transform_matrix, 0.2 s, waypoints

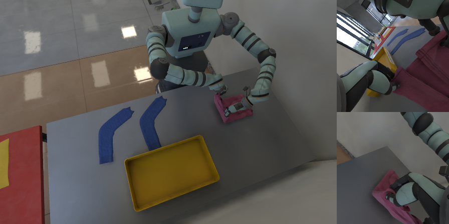R 444 53 169, 0 -7 -100, 3 100 -7, 1, tips 15 35 103, 19 48 105, 5 49 106. L 583 52 169, 6 -7 -100, -7 100 -7, 1, tips 13 -34 103, 18 -48 106, 2 -47 105. Base. Camera 790 -418 998, -36 16 -92, 31 95 4
right matrix: -0.999 0.034 -0.002 0.444 0.034 0.997 -0.070 0.053 0.000 -0.070 -0.998 0.169; gripper: 0.001; thumb: 0.015 0.035 0.103; index: 0.019 0.048 0.105; middle: 0.005 0.049 0.106
left matrix: -0.996 -0.068 0.064 0.583 -0.073 0.995 -0.066 0.052 -0.059 -0.071 -0.996 0.169; gripper: 0.001; thumb: 0.013 -0.034 0.103; index: 0.018 -0.048 0.106; middle: 0.002 -0.047 0.105
base: 0.000 0.000 0.000

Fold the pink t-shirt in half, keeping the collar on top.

right matrix: -0.999 0.034 -0.001 0.443 0.034 0.997 -0.070 0.053 -0.001 -0.070 -0.998 0.169; gripper: 0.000; thumb: 0.016 0.060 0.089; index: 0.016 0.028 0.095; middle: 0.004 0.037 0.100
left matrix: -0.995 -0.068 0.069 0.583 -0.073 0.995 -0.070 0.052 -0.064 -0.074 -0.995 0.169; gripper: 0.000; thumb: 0.017 -0.061 0.088; index: 0.016 -0.027 0.095; middle: 0.004 -0.036 0.100
base: 0.000 0.001 0.000
